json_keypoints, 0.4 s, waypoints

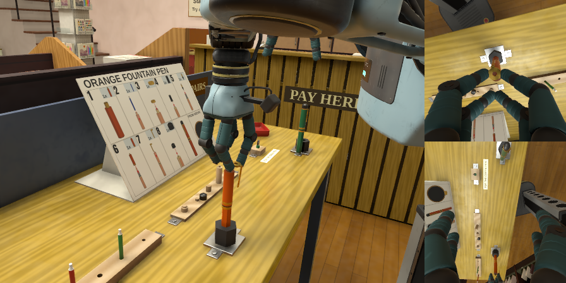R 250 -299 330, 0 0 -100, -97 26 0, 112, tips 19 -66 131, 19 66 131, -19 66 131, -19 -66 131. L 363 88 172, -2 1 -100, 52 85 0, 13, tips 18 14 131, 19 -16 132, -19 -6 130, -19 6 130. Base. Camera 305 626 397, 15 -93 -34, -98 -17 4
{"right": {"points": [249.7, -298.4, 449.9, 313.3, -315.6, 329.9, 186.1, -281.5, 329.9], "thumb": [18.6, -65.9, 131.1], "index": [18.6, 65.7, 131.2], "middle": [-18.6, 65.7, 131.2], "ring": [-18.6, -65.7, 131.2]}, "left": {"points": [365.1, 87.6, 291.8, 371.9, 102.5, 171.8, 354.5, 74.2, 171.9], "thumb": [18.4, 13.8, 131.0], "index": [18.6, -15.6, 131.5], "middle": [-18.6, -6.0, 130.2], "ring": [-18.6, 6.2, 130.0]}, "base": [0.0, 0.0, 0.000]}

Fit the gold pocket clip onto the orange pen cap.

{"right": {"points": [249.7, -298.2, 449.9, 313.3, -315.4, 329.9, 186.1, -281.3, 329.9], "thumb": [18.6, -65.8, 131.2]}, "left": {"points": [381.6, 82.1, 289.0, 377.6, 94.4, 169.3, 367.2, 77.3, 169.6], "thumb": [18.4, 8.2, 129.1], "index": [18.6, -6.6, 128.0], "middle": [-18.6, -0.7, 127.9], "ring": [-18.6, 0.2, 127.2]}, "base": [-0.4, 0.4, 0.000]}
